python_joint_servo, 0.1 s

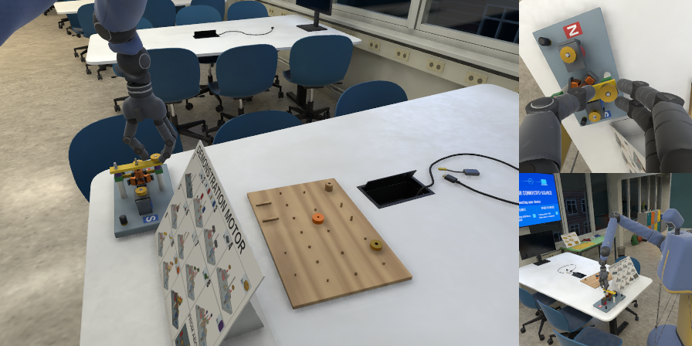R joints 123 13 -133 111 -47 18 -116, 696 -18 150, 0 0 -100, 49 -87 0, 31, tips 0 -27 177, 15 26 178, -15 26 178. Torso joints 620. Base. Camera 123 -710 650, 71 42 -56, 51 -86 -1
arm.servo_j([2.151, 0.228, -2.326, 1.943, -0.826, 0.320, -2.033])
arm.gripper.move(0.031)
arm.move_thumb(0.000, -0.027, 0.177)
arm.move_index(0.015, 0.026, 0.178)
arm.move_middle(-0.015, 0.026, 0.178)
torso.move(0.620)
base.move(0.000, 0.000, 0.000)

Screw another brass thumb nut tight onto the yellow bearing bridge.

arm.servo_j([2.178, 0.208, -2.368, 1.950, -0.772, 0.331, -2.445])
arm.gripper.move(0.028)
arm.move_thumb(0.000, -0.024, 0.176)
arm.move_index(0.015, 0.024, 0.178)
arm.move_middle(-0.015, 0.024, 0.178)
